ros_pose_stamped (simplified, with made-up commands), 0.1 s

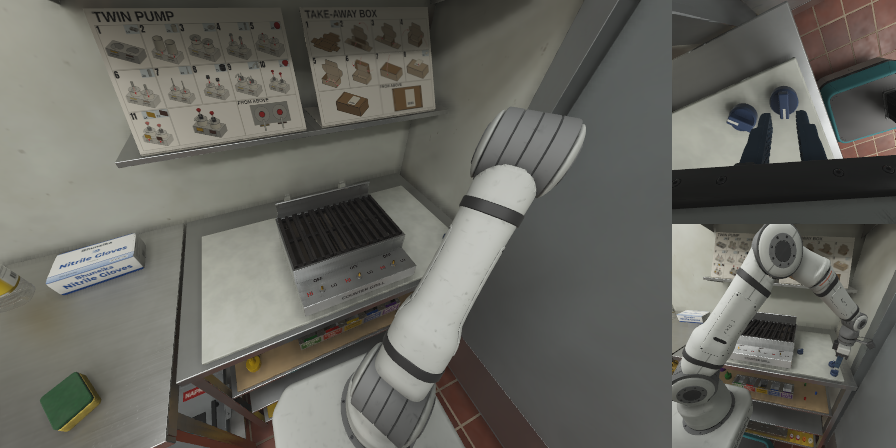R 350 -472 985, 0 0 -100, -96 28 0, 24. Base. Camera 1 121 1542, 68 -25 -68, -35 -94 0
pose: {position: {x: 0.3496, y: -0.4723, z: 0.9849}, orientation: {x: 0.600, y: -0.800, z: 0.001, w: 0.000}}
gripper: {position: 0.0239}
base: {forward: 0.0000, left: 0.0000, turn_left: 0.000}

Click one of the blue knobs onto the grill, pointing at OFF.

pose: {position: {x: 0.3499, y: -0.4733, z: 0.9692}, orientation: {x: 0.599, y: -0.800, z: 0.002, w: 0.001}}
base: {forward: 0.0001, left: 0.0000, turn_left: 0.000}
